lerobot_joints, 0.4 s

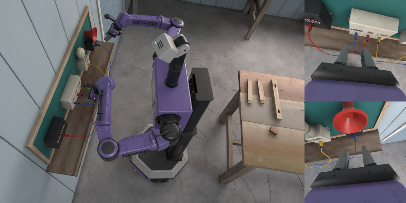R joints 106 118 85 128 -80 -81 -135, 413 -508 237, 58 -10 -81, -18 -98 0, 40. L joints 89 20 96 111 20 109 43, 498 -36 238, 58 -10 -80, -18 -98 -1, 40. Torso joints 756. Base. Camera 249 661 1417, -9 -49 -87, -100 4 8
{"right_j1.pos": 106.3, "right_j2.pos": 118.1, "right_j3.pos": 84.6, "right_j4.pos": 128.0, "right_j5.pos": -80.1, "right_j6.pos": -80.7, "right_j7.pos": -135.0, "right_grip.pos": 43, "left_j1.pos": 89.0, "left_j2.pos": 20.2, "left_j3.pos": 96.5, "left_j4.pos": 111.1, "left_j5.pos": 20.4, "left_j6.pos": 109.0, "left_j7.pos": 43.5, "left_grip.pos": 42, "t1.pos": 755.8, "forward.pos": 0.0, "left.pos": 0.0, "turn_left.pos": 0.0}

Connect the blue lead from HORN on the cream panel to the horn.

{"done": true}
